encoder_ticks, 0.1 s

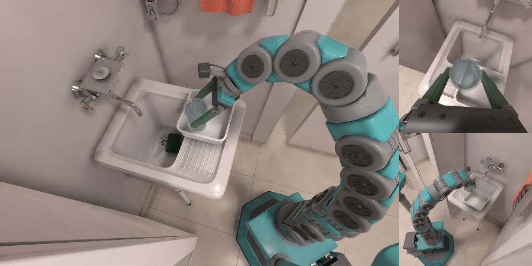R joints -16 1 3 13 21 33 141, 471 226 977, 29 54 -79, 88 -48 0, 70. Torso joints 204. Camera 177 336 1466, 42 -16 -89, -47 -88 -6
1871,2064,2081,2192,2293,2419,3649,70,204

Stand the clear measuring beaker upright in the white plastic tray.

1903,2065,2085,2198,2270,2406,3649,68,204
